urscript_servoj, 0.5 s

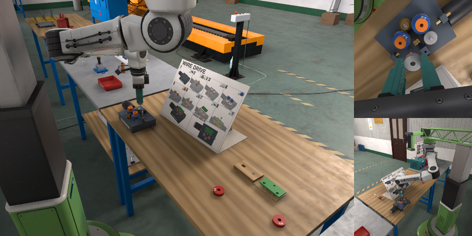R joints -151 78 109 102 -74 -75 52, 274 408 137, -1 1 -100, 14 99 1, 29. Torso joints 595. Base. Camera 195 -686 695, 19 83 -52, 97 -23 0
servoj([-2.6311, 1.3688, 1.8998, 1.7810, -1.2837, -1.3025, 0.9130])
rq_move(177)
set_torso([0.595])
set_base([0.000, 0.000, 0.0000])

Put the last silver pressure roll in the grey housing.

servoj([-2.6312, 1.3686, 1.8990, 1.7786, -1.2866, -1.3026, 0.9161])
rq_move(255)
set_base([0.001, -0.006, -0.0186])
